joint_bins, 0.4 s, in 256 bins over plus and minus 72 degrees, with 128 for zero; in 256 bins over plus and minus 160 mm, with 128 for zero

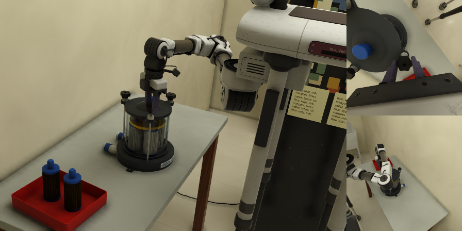R joints 64 97 -72 138 -72 97 -162, 542 32 273, 1 -1 -100, -85 52 -1, 37. Torso joints 667. Base. Camera -6 1224 880, 32 -84 -43, -91 -40 9

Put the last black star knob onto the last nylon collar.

128 127 126 129 126 127 128 62 128 128 128 128
